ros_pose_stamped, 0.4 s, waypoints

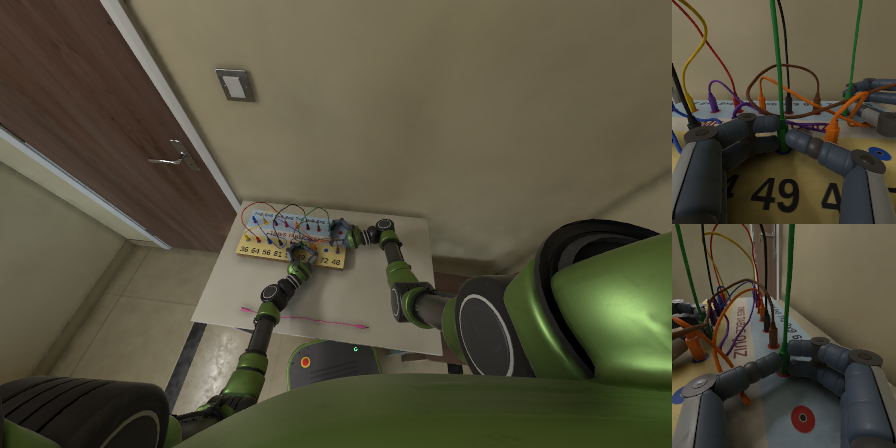R 581 -90 54, 63 77 -15, 78 -61 12, 4, tips 0 -10 126, 12 11 131, -12 10 130. L 534 23 55, 97 -26 -3, -26 -96 -12, 5, tips 0 10 127, 12 -12 131, -12 -12 131. Base. Camera 98 -15 858, 52 -12 -84, -22 -98 0
right_pose: {position: {x: 0.5812, y: -0.0901, z: 0.0543}, orientation: {x: -0.663, y: -0.366, z: -0.606, w: 0.244}}
right_gripper: {position: 0.0038}
right_thumb: {thumb_x: 0.0000, thumb_y: -0.0101, thumb_z: 0.1264}
right_index: {index_x: 0.0115, index_y: 0.0112, index_z: 0.1307}
right_middle: {middle_x: -0.0115, middle_y: 0.0104, middle_z: 0.1305}
left_pose: {position: {x: 0.5335, y: 0.0227, z: 0.0548}, orientation: {x: 0.706, y: -0.138, z: 0.693, w: 0.048}}
left_gripper: {position: 0.0046}
left_thumb: {thumb_x: 0.0000, thumb_y: 0.0099, thumb_z: 0.1268}
left_index: {index_x: 0.0115, index_y: -0.0119, index_z: 0.1305}
left_middle: {middle_x: -0.0115, middle_y: -0.0117, middle_z: 0.1309}
base: {forward: 0.0000, left: 0.0000, turn_left: 0.000}

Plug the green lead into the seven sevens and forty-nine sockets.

right_pose: {position: {x: 0.5568, y: -0.1199, z: 0.0616}, orientation: {x: -0.665, y: -0.356, z: -0.613, w: 0.237}}
right_gripper: {position: 0.0173}
right_thumb: {thumb_x: 0.0000, thumb_y: -0.0183, thumb_z: 0.1301}
right_index: {index_x: 0.0115, index_y: 0.0153, index_z: 0.1306}
right_middle: {middle_x: -0.0115, middle_y: 0.0155, middle_z: 0.1305}
left_pose: {position: {x: 0.4992, y: 0.0322, z: 0.0634}, orientation: {x: 0.705, y: -0.138, z: 0.694, w: 0.049}}
left_gripper: {position: 0.0155}
left_thumb: {thumb_x: 0.0000, thumb_y: 0.0170, thumb_z: 0.1299}
left_index: {index_x: 0.0115, index_y: -0.0161, index_z: 0.1308}
left_middle: {middle_x: -0.0115, middle_y: -0.0158, middle_z: 0.1310}
